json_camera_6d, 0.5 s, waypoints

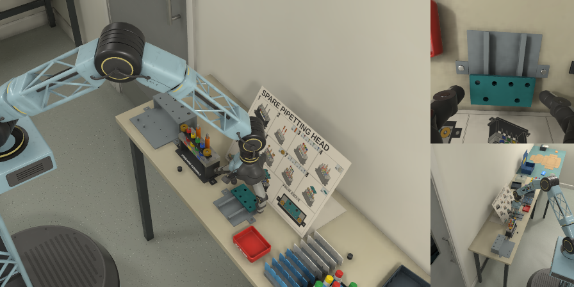R 103 162 1865, -1 67 74, -58 -61 55, 115, tips 0 -71 176, 30 125 157, 0 68 178, -30 125 157. Base. Camera 1509, 0 -69 -72
{"arm": {"position": [0.103, 0.162, 1.865], "rotation": [-0.818, 0.422, -0.392, -0.576, -0.606, 0.549], "gripper": 0.115, "thumb": [0.000, -0.071, 0.176], "index": [0.030, 0.125, 0.157], "middle": [0.000, 0.068, 0.178], "ring": [-0.030, 0.125, 0.157]}, "base": [0.000, 0.000, 0.000]}

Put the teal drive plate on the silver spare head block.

{"arm": {"position": [0.104, 0.172, 1.877], "rotation": [-0.818, 0.422, -0.392, -0.576, -0.606, 0.550], "gripper": 0.115, "thumb": [0.000, -0.069, 0.176], "index": [0.030, 0.125, 0.157], "middle": [0.000, 0.067, 0.178], "ring": [-0.030, 0.124, 0.157]}, "base": [0.000, 0.000, 0.000]}
